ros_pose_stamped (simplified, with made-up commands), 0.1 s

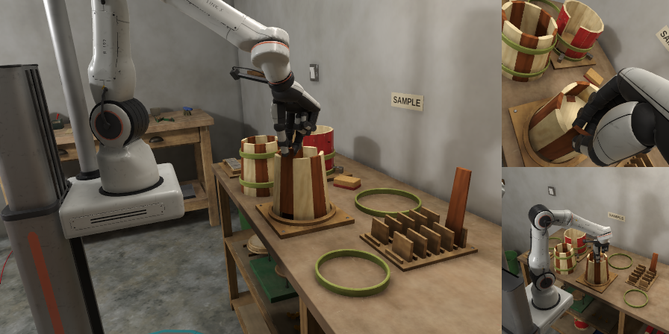R 492 -78 231, -9 -3 -100, 78 62 -9, 4, tips 21 52 177, 33 78 178, 9 77 178, -14 61 79, -31 59 72. Base. Camera 126 -1004 494, 25 92 -30, 96 -29 -8
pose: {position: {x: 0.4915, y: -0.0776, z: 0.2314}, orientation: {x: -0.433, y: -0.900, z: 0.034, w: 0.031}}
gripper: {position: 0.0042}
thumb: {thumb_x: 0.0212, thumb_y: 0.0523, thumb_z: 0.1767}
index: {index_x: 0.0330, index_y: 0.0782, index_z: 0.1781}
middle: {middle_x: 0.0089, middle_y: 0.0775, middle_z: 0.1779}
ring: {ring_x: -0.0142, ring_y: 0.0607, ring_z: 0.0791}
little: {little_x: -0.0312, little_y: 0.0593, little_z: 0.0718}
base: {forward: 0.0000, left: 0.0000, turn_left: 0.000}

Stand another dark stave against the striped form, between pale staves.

pose: {position: {x: 0.4910, y: -0.0781, z: 0.2219}, orientation: {x: -0.431, y: -0.901, z: 0.027, w: 0.031}}
gripper: {position: 0.0000}
thumb: {thumb_x: 0.0225, thumb_y: 0.0663, thumb_z: 0.1725}
index: {index_x: 0.0315, index_y: 0.0703, index_z: 0.1752}
middle: {middle_x: 0.0083, middle_y: 0.0706, middle_z: 0.1746}
ring: {ring_x: -0.0148, ring_y: 0.0604, ring_z: 0.0794}
little: {little_x: -0.0306, little_y: 0.0592, little_z: 0.0719}
